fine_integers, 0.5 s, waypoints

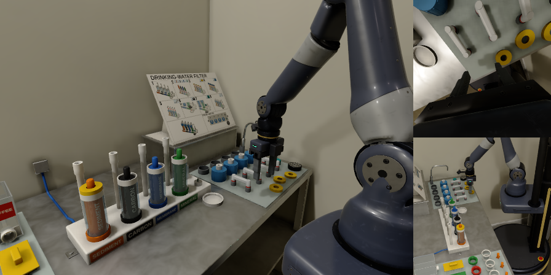R 400 -13 77, 0 1 -100, 6 -100 -1, 60. Base. Camera -82 498 418, 82 -49 -31, -51 -86 1
39970,-1256,7749,-31326,-998,-70,5993,0,0,0

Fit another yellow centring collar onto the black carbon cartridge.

39754,-7636,4244,-31383,-694,37,5993,-3,3,5
